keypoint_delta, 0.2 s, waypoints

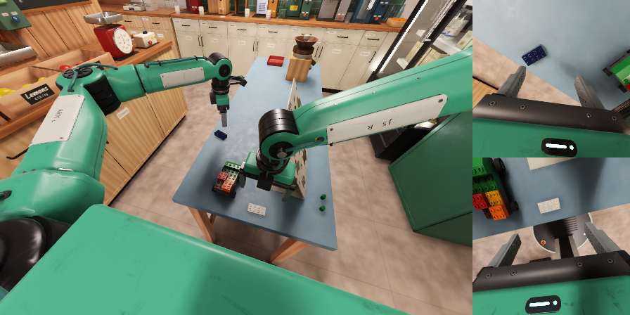R 77 402 219, 0 100 0, 94 0 -35, 110. L -59 424 587, 0 100 -1, 19 -1 -98, 84. Base. Head 17 50. Camera 573, 0 77 64, 100 0 0

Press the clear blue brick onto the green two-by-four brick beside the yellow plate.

R550494493501500499501499499 L492519514516501507484500497 B500500500
